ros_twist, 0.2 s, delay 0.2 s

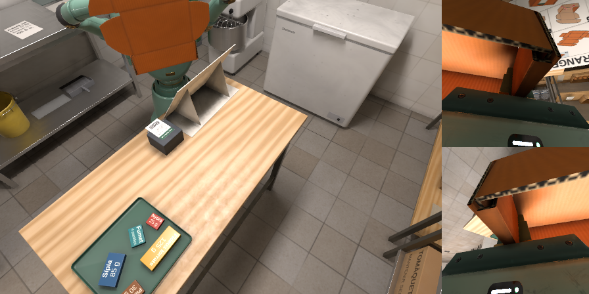R 577 -145 324, 37 1 -93, -13 99 -4, 13. L 542 104 329, 38 10 -92, -14 99 5, 13. Base. Camera 1497 -28 911, -57 16 -81, 26 96 0

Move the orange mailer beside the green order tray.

right_twist: {linear: {x: 0.000, y: 0.000, z: 0.000}, angular: {x: 0.00, y: 0.00, z: 0.00}}
right_gripper: {position: 0.008}
left_twist: {linear: {x: 0.000, y: 0.000, z: 0.000}, angular: {x: 0.00, y: 0.00, z: 0.00}}
left_gripper: {position: 0.009}
cmd_vel: {linear: {x: 0.052, y: -0.154}, angular: {z: 0.14}}
